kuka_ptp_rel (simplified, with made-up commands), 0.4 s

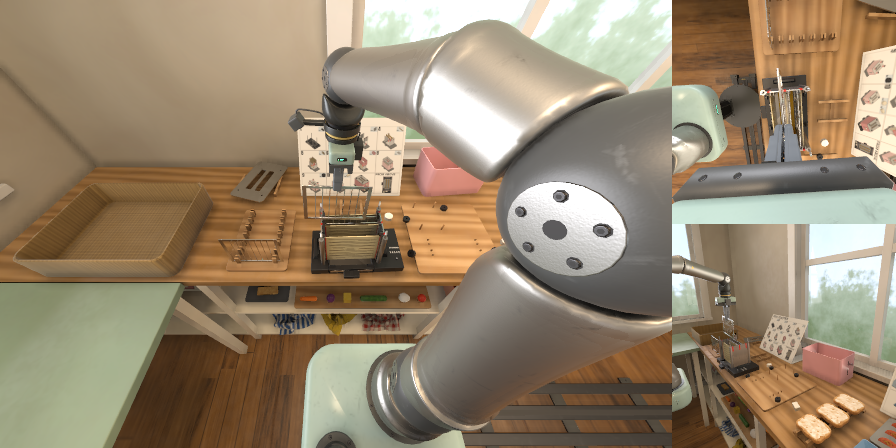R joints 15 2 35 102 2 75 -73, 422 145 1132, 0 6 -100, 100 3 0, 2. Torso joints 474. Base. Camera 9 150 1481, 64 0 -77, 0 -100 0

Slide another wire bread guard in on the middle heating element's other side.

PTP_REL {A1 3.30, A2 -2.28, A3 -3.92, A4 3.79, A5 1.94, A6 -1.66, A7 -7.91}
GRIP(0.0)
